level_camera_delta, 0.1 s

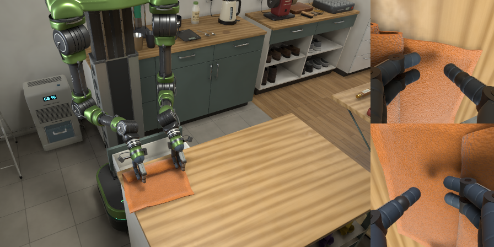R -170 1049 924, 18 92 -35, -42 40 82, 29, tips 0 -24 145, 12 22 146, -12 22 146. L 4 1048 999, 18 91 -36, 41 -41 -82, 29, tips 0 23 146, 12 -23 147, -12 -22 147. Base. Camera 1901, 1 62 78, 100 -2 0

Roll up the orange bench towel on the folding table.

R505498491495500497501t500500500i500500500m500499500 L505499491495500497499t500499500i500500500m500500500 B500500500
